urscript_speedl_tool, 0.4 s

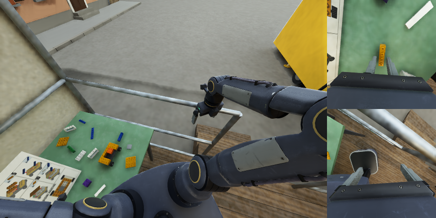R 212 509 340, 0 100 0, 94 0 34, 110. L -428 778 -76, 0 100 0, 100 0 5, 29. Base. Camera 804, 0 78 62, 100 0 0

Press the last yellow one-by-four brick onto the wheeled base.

speedl(in_tool([0.000, 0.000, 0.000, 0.00, 0.00, 0.00]), a=5) # right
rq_move(0) # right
speedl(in_tool([-0.001, 0.000, 0.014, 0.00, 0.00, 0.00]), a=5) # left
rq_move(255) # left
set_base([0.000, 0.000, 0.000])
